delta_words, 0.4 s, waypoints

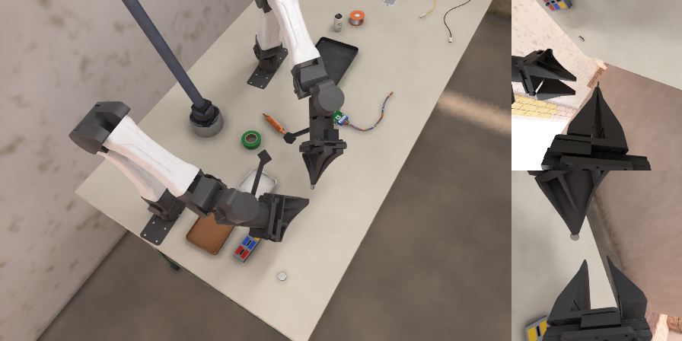R 21 819 397, 86 50 8, 47 -73 -49, 34. L 55 839 460, -3 46 -89, 88 42 19, 1. Camera 1763, -9 86 51, 99 10 0

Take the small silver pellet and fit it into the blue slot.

R left 63 up 30 near 124 tipnear 3 cw 22 tipright 4 close 1 L left 44 up 4 near 71 tipaway 4 cw 18 tipright 12 close 1
